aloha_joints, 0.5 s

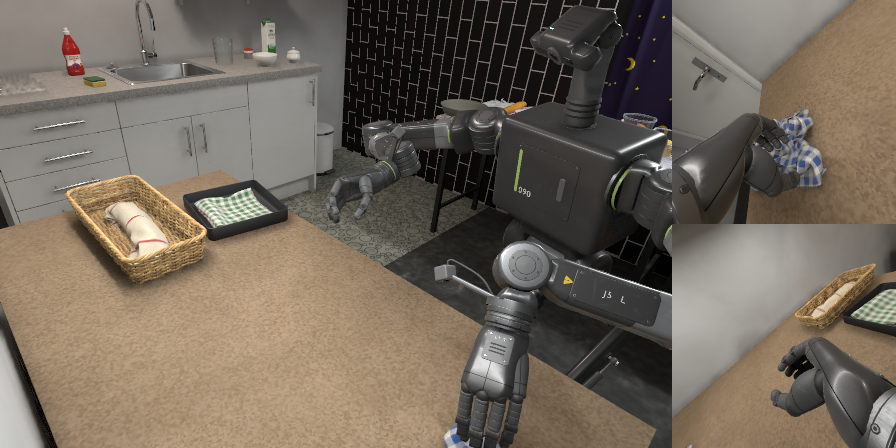R joints 67 60 -63 135 14 -63 145, 526 -139 171, 57 73 -37, 79 -61 0, 30, tips 15 24 124, 21 69 125, 4 69 125, -13 70 121, -28 72 109. L joints 86 52 -75 106 42 -95 76, 563 309 69, 0 13 -99, -86 -51 -7, 46, tips 15 -16 124, 21 -77 126, 4 -77 125, -12 -78 122, -29 -79 110. Torso joints 195. Base. Camera 937 552 603, -42 -76 -50, -88 47 4
[1.498, 0.909, -1.316, 1.846, 0.739, -1.662, 1.335, 0.48, 0.015, -0.016, 0.124, 0.021, -0.077, 0.126, 0.004, -0.077, 0.125, -0.012, -0.078, 0.122, -0.029, -0.079, 0.110, 1.174, 1.043, -1.107, 2.360, 0.241, -1.105, 2.536, 0.31, 0.015, 0.024, 0.124, 0.021, 0.069, 0.125, 0.004, 0.069, 0.125, -0.013, 0.070, 0.121, -0.028, 0.072, 0.109, 0.195, 0.000, 0.000, 0.000]

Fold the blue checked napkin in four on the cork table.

[1.488, 0.952, -1.288, 1.842, 0.802, -1.592, 1.273, 0.52, 0.015, -0.014, 0.124, 0.021, -0.079, 0.125, 0.004, -0.080, 0.125, -0.012, -0.079, 0.121, -0.027, -0.082, 0.109, 1.174, 1.043, -1.107, 2.359, 0.241, -1.105, 2.536, 0.31, 0.015, 0.024, 0.124, 0.021, 0.069, 0.125, 0.004, 0.069, 0.125, -0.013, 0.070, 0.121, -0.028, 0.072, 0.109, 0.195, 0.000, 0.000, 0.000]
